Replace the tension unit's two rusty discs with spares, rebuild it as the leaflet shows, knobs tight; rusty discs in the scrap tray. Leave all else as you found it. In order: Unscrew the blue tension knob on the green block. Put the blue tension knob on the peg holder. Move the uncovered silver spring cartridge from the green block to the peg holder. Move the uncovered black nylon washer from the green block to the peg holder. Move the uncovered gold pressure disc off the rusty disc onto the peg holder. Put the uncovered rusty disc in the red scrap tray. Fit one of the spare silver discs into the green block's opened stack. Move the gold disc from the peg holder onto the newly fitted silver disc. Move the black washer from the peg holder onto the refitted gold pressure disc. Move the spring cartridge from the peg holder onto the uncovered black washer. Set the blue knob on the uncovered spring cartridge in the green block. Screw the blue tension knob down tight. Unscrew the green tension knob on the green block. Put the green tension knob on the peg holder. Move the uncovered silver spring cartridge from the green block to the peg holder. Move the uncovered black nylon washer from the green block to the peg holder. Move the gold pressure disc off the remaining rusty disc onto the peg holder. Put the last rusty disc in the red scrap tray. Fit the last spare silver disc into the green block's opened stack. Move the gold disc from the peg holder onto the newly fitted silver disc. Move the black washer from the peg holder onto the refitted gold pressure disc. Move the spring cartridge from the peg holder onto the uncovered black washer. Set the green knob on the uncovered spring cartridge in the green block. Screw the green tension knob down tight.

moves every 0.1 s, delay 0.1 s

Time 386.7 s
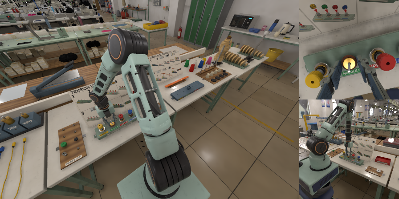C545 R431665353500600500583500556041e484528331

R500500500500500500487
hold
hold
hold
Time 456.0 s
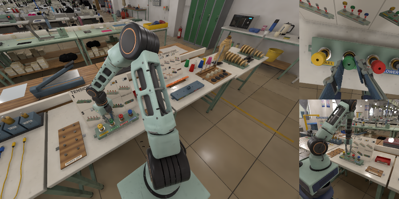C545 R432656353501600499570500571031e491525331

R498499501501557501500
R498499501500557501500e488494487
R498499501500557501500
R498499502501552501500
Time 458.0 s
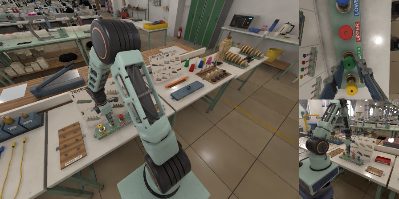C545 R431656353501600500569500428033e480521320

hold
hold
R501499500500498500500
R501489500500488500500
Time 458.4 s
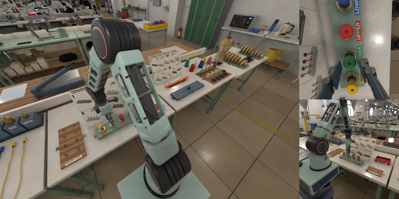C545 R431656353500600500569500428041e480521320

R502477498500475500500
R510465490500460500500
R517457482500449499500
R522454477500444499500
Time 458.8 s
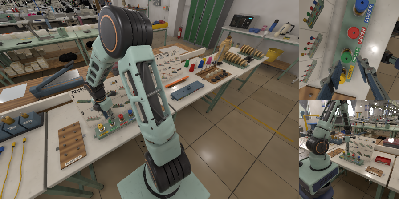C545 R435641349500600501597500478041e491513313

R523458477500445499519
R518468481500455499500
R512479487499469499500
R506490494499483499500
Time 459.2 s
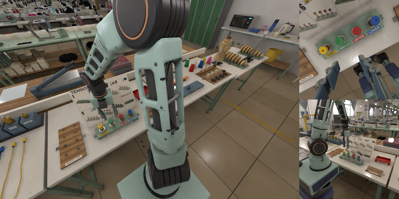C545 R443627341499600501590500544060e502505300

R501497499499494499500
hold
hold
hold
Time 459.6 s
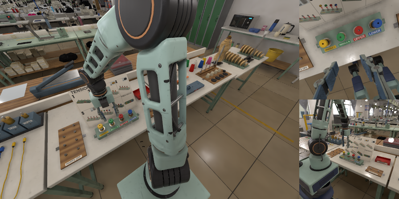C545 R443626340500600500587500548060e502505300

hold
hold
hold
hold
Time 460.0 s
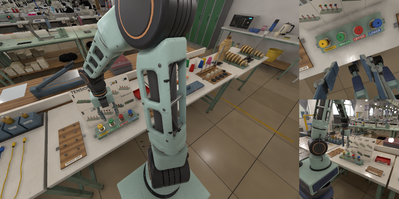C545 R443626340500600500588500548060e502505300

hold
hold
hold
hold
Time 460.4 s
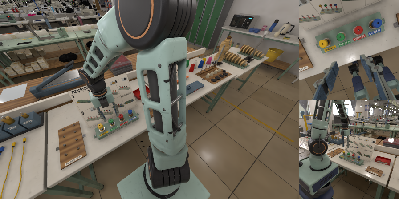C545 R443626340500600500588500548060e502505300

done
